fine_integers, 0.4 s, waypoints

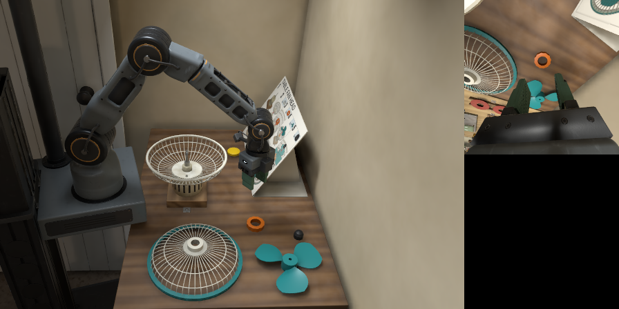R 495 -147 168, 0 -1 -100, 91 41 0, 45. Base. Camera 96 -1012 901, 29 77 -56, 95 -32 5
49467,-14652,16780,17058,26361,-100,4490,0,0,0

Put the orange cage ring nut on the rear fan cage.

50897,-17795,6331,17056,26355,-97,6790,1,0,0
